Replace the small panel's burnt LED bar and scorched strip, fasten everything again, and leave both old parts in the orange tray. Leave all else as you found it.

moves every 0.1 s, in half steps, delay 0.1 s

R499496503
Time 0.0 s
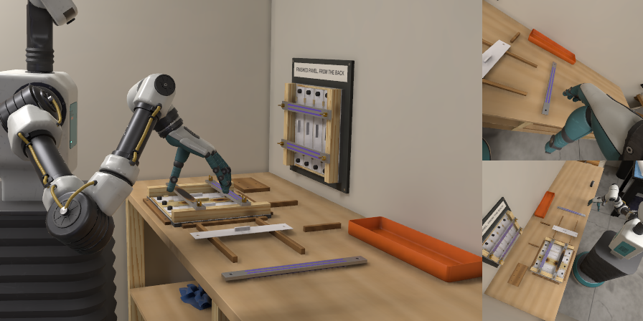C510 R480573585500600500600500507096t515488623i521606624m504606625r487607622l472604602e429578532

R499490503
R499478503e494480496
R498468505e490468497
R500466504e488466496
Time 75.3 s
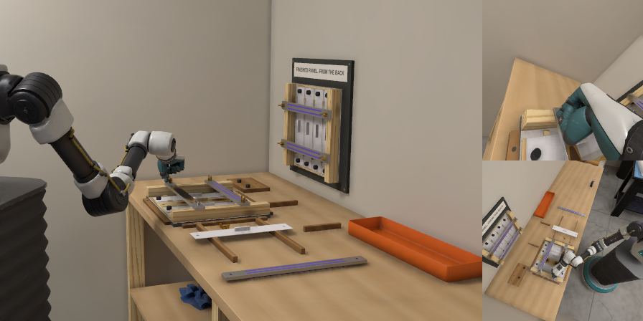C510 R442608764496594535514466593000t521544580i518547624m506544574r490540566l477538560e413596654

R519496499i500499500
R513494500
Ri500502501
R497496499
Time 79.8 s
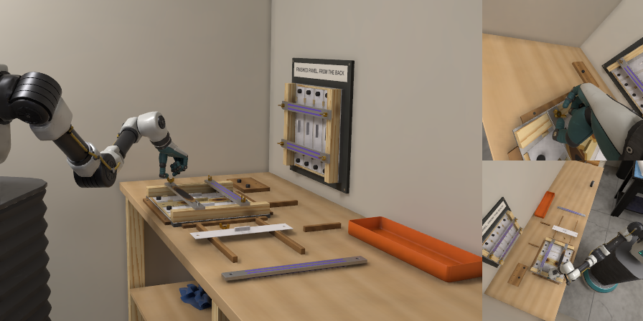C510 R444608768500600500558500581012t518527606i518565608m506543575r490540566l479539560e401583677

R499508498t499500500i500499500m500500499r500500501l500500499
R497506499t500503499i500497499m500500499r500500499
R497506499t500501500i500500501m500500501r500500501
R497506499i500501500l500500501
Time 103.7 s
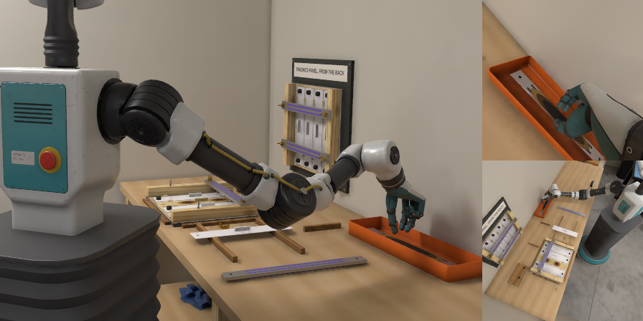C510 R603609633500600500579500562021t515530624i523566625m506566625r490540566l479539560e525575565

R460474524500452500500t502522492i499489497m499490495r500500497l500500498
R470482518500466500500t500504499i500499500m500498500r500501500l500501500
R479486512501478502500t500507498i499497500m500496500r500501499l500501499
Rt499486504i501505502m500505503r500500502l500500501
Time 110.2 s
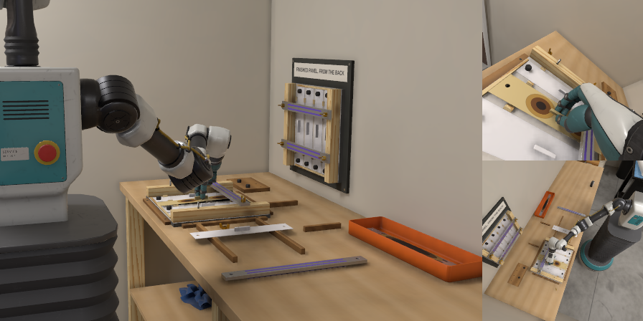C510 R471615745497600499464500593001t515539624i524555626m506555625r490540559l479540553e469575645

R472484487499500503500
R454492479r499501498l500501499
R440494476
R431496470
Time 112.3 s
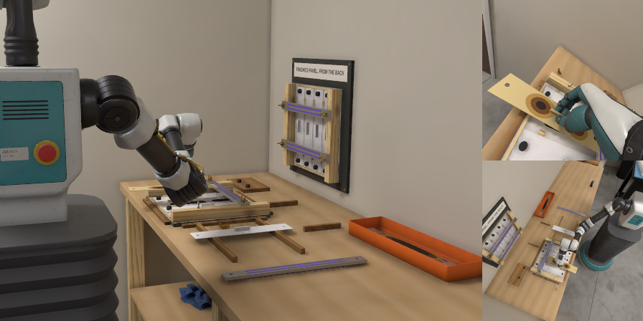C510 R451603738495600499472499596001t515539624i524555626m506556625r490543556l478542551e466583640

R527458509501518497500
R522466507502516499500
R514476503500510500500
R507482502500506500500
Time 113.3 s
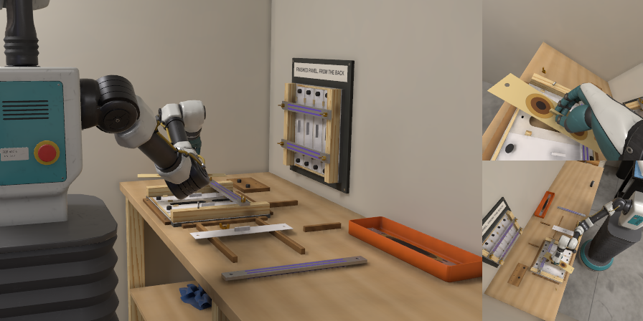C510 R457595740496600500485500599001t515539624i524555626m506556625r490543556l478542551e467579643

B494493476
B491490462
B488487450
B486484440
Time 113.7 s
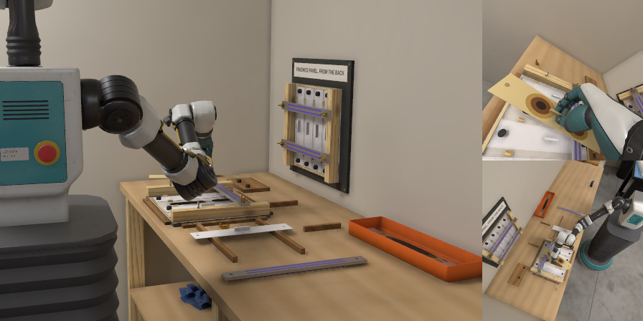C510 R466595736496600500490500599001t515539624i524555626m506556625r490543556l478542551e475579637

B484482432
B482480426
R497496497 B480480422
B479479419
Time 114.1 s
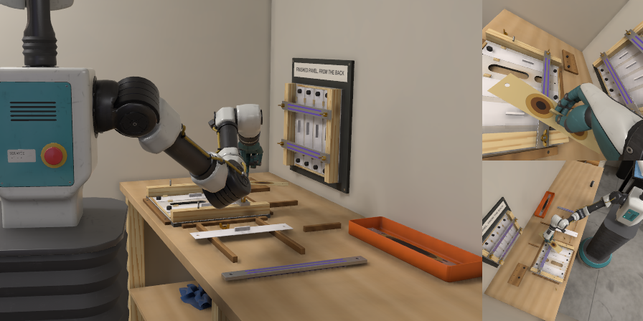C510 R504595717496600500507500600001t515539624i524555626m506556625r490543556l478542551e496579616

B480479419
B481480422
B482482429
B484484437
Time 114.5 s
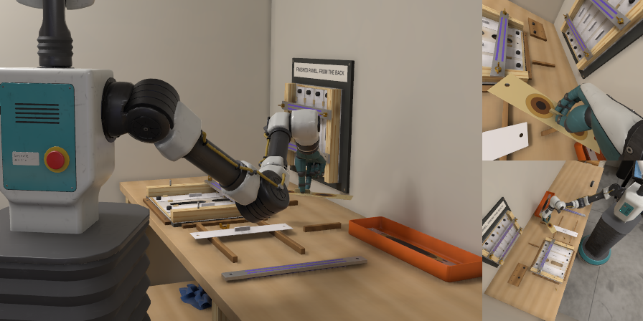C510 R551595677496600502533500595001t515539624i524555626m506556625r490543556l478542551e515579586

B487485445
B490488456
B492491468
B496495482
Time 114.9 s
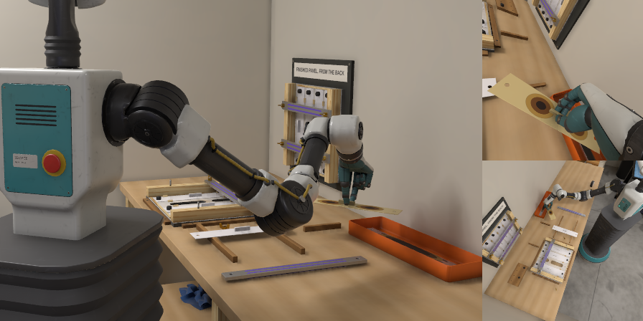C510 R575595646497600502548500588001t515539624i524555626m506556625r490543556l478542551e524579563

hold
hold
hold
hold
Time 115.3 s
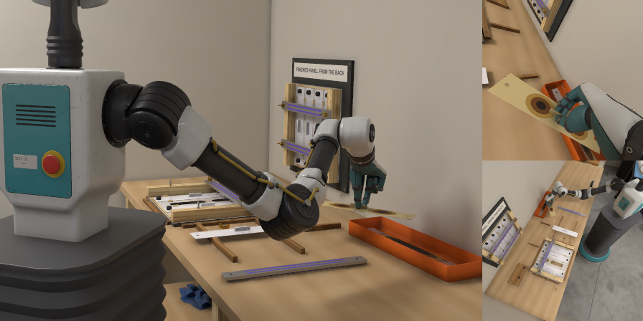C510 R579595639497600503551499586001t515539624i524555626m506556625r490543556l478542551e526579558

hold
hold
hold
hold
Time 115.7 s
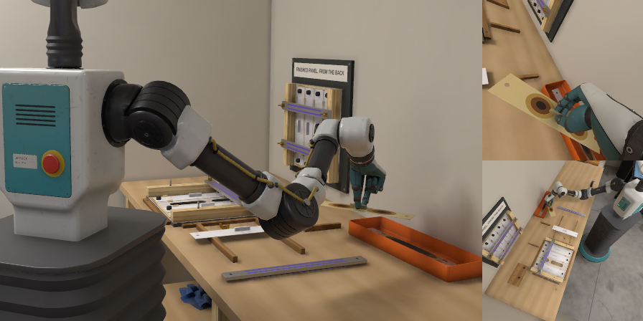C510 R579595640497600502550500586001t515539624i524555626m506556625r490543556l478542551e526579558

hold
R503498497500504500500
R512502493500510500500
R527508488499518498500
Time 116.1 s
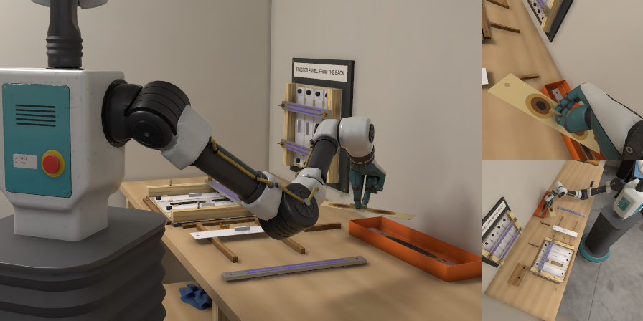C510 R579595640497600502551500586001t515539624i524555626m506556625r490543556l478542551e526579558

R540512483499526498500
R554518478499534498500
R562522477499540498500
R566522475499542496500
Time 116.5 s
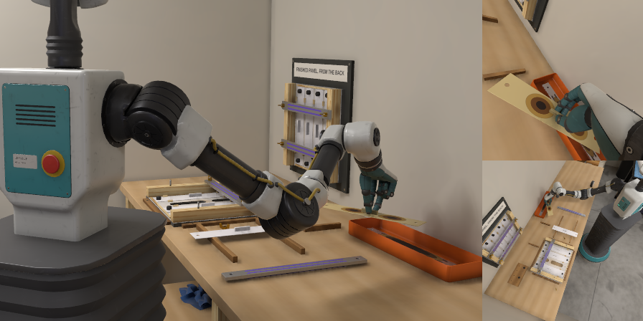C510 R587598637497600502565500576001t515539624i524555626m506556625r490543556l478542551e526578558

R566522475499542496500
R562522477497540497500
R556520479497538499500
R544516481497532499500
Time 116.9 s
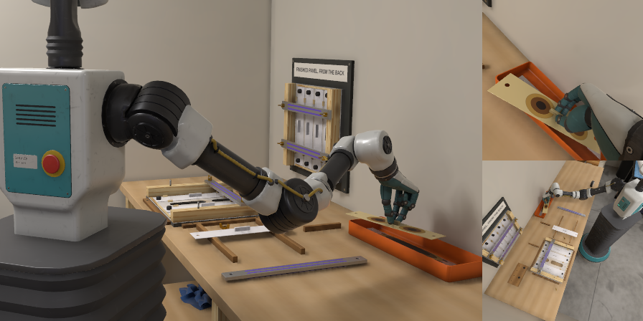C510 R599603633499600502581500558001t515539624i524555626m506556625r490543556l478542551e526577563

R535510485499526496500
R522506490499516496500
R512502493499510498500
R505498496
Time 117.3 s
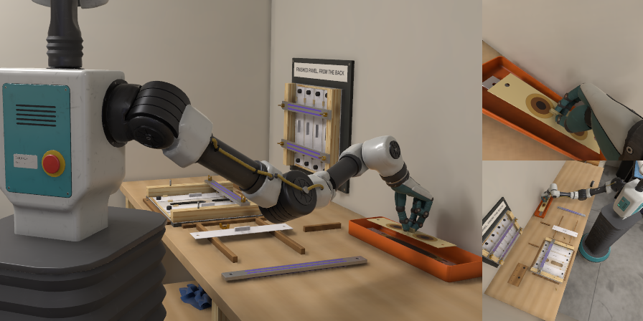C510 R608607630500600500592500540001t515539624i524555626m506556625r490543556l478542551e526573568

hold
hold
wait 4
R497504497
R497514497
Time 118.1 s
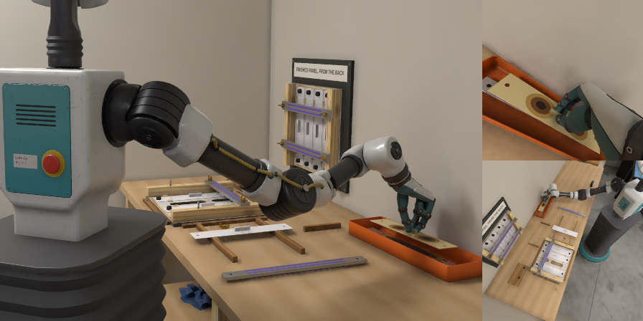C510 R610607629500600500593500537001t515539624i524555626m506556625r490543556l478542551e526573569

R497526497
R497532497
R497530497
R497522499
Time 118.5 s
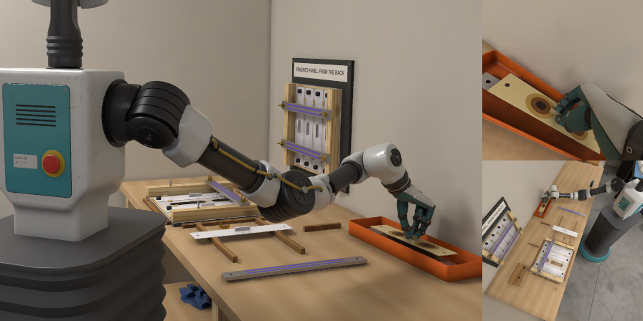C510 R610613629500600500593500537001t515539624i524555626m506556625r490543556l478542551e525574569

R497510499
R497504499502500499500
hold
hold
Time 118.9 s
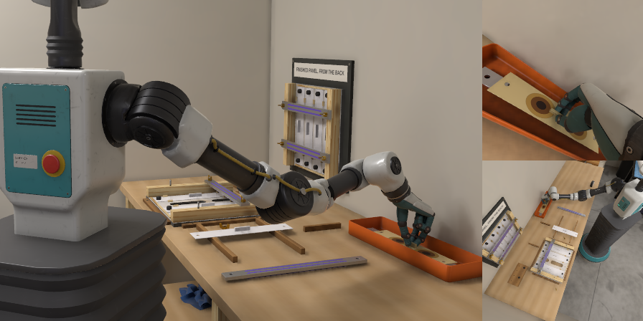C510 R610616629500600501593499537001t515539624i524555626m506556625r490543556l478542551e524575569

Rt501509497i499495498m499496499
Rt500503499i500498499m500499499
Rt500499500i500501500m500501500
Rt500497500i500503500m500503500
Rt500495500i500505500m500505500
hold
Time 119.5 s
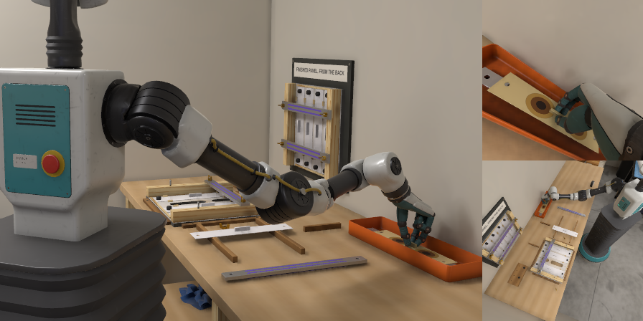C510 R610616629501600501593499537004t515537624i524557625m506557625r490543556l478542551e524575569

Rt500496500i500503500m500502500
Rt500496500
hold
Rt500497501
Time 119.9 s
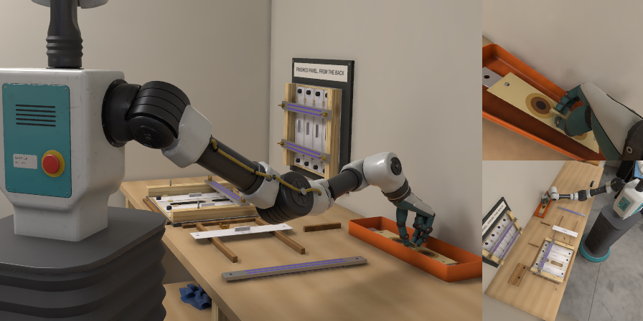C510 R610616629500600501593499537012t515534624i524561625m506561625r490543556l478542551e524575569

hold
hold
R496482500
R496468500
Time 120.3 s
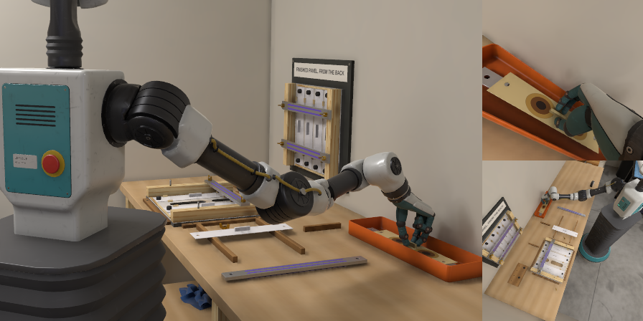C510 R610616629500600501593499537013t515533624i524561625m506561625r490543556l478542551e524575569

R492458501500498500500r500499502l500499501
R484464502500494500500t500497500i500504500m500504500r500497503
R460474508500484500500r500498506l501498505
R435486516500474500500i499503500m500503500r500500505l500500504
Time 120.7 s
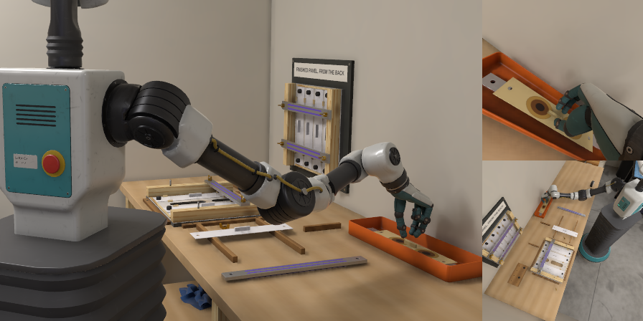C510 R608610630500600501592500540017t515530625i524563625m506563625r490541558l478541552e525574568

R415492524500466500500r500500503l500499503
R404494528500462500500r500500502l500500502
R400494529500458500500r500500502
R398496530500458500500r500500502l501500502
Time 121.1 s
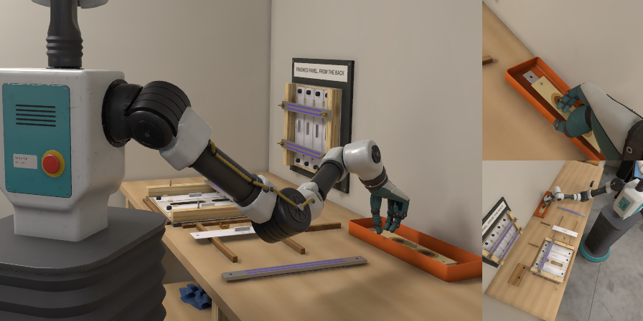C510 R592609635501600501580499560020t515529625i523565625m506564625r490541563l478540557e522582561

R398498530501458502500r500500502
R398498530501458502500l500500502
R402496528500458500500r500499501
R401498531500458500500r500499501
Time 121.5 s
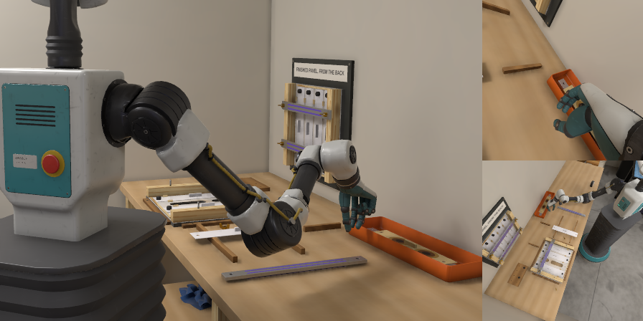C510 R572609640501600501560499580021t515529625i523565625m506564625r490541565l478540559e518588557

R400498529498458501500
R400498529499458503500l501499500
R402498528501458502500
R400500529501458502500
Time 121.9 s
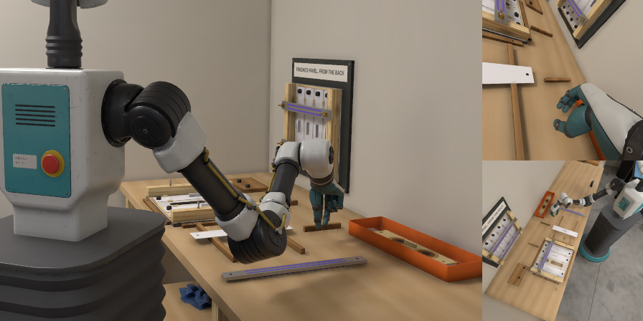C510 R552610646500600500534500594021t515529625i523565625m506564625r490540566l479539560e511593559

R402500528500460500500
R399498532500460500500
R402498530500460500500
R402498528500458500500
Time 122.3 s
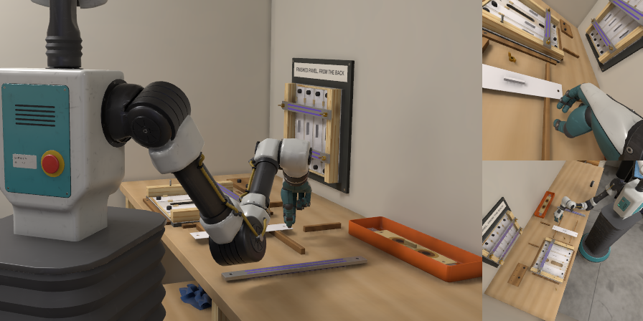C510 R533610652500600500507500600021t515529625i523565625m506564625r490540566l479539560e501597564

R400498529500458500500
R402498528500460500500
R411498525500464500500
R425500522500468500500
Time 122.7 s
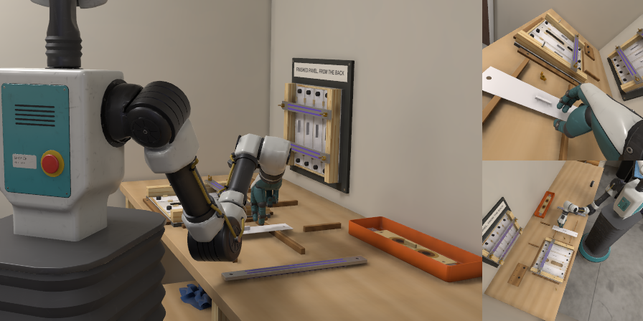C510 R514611658501600500479500598021t515529625i523565625m506564625r490540566l479539560e489598572

R445498514499478503500
R465498509499486503500
R484496504500494500500
R494498500
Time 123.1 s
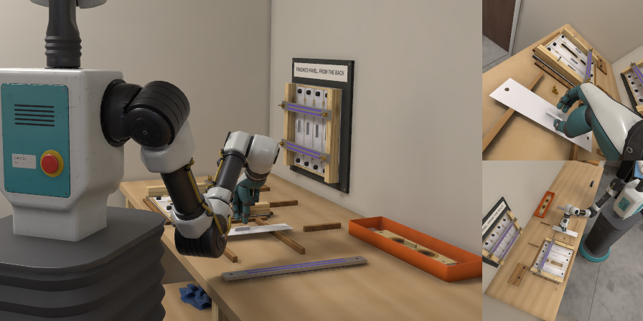C510 R504611661500600500465500594021t515529625i523565625m506564625r490540566l479539560e481598577

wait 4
R497496499
hold
hold
R499508498
R501520497t500506500i500495500m500495500
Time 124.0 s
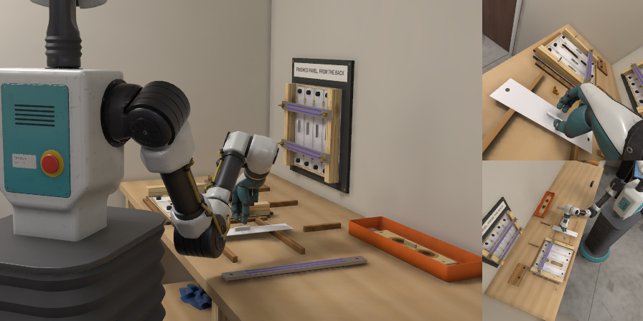C510 R504611661500600500465500594021t515529625i523565625m506564625r490540566l479539560e481598578

R501526497500498500500
R500522500t500507500i500495500m500495500
R497512499t500506500i500495500m500495500
Rt500506500i500495500m500495500
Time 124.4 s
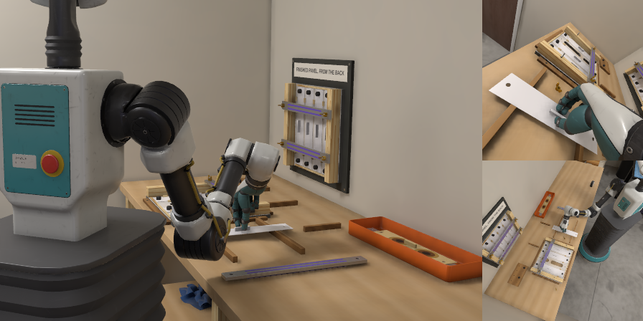C510 R504616661500600500464500593009t515535625i523559625m506559625r490540566l479539560e481599576

Rt500506500i500495500m500495500
Rt500501500i500494500m500499500
Rt500506498i500498499m500498499
Rt501511496i499497498m500496498r500501498l500501498
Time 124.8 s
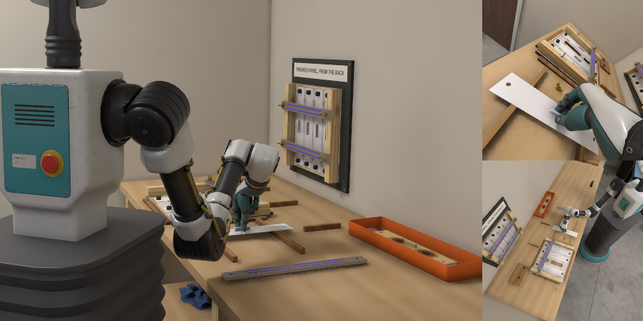C510 R504616661500600500464500593003t515537626i524555626m506556626r490540566l479539560e481599576

Rt501516494i499496497m500494497r500500497l501500497
Rr500500497l501500497
Rt501513496i499494498m499494497r500500497l501500497
R497492499r500500497
